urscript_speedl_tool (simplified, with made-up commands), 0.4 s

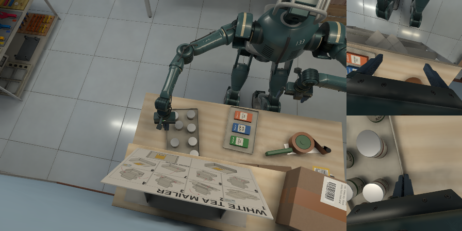R -121 1210 396, 1 96 -26, -100 1 1, 3. L 522 1099 504, 0 100 0, 98 0 -20, 110. Base. Camera 1228, -6 93 36, 100 7 0

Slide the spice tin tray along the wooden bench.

right: speedl(in_tool([-0.085, -0.078, -0.021, -0.02, 0.00, 0.10]), a=5)
right: rq_move(255)
left: speedl(in_tool([0.000, 0.000, 0.000, 0.00, 0.00, 0.00]), a=5)
left: rq_move(0)
set_base([0.000, 0.000, 0.000])
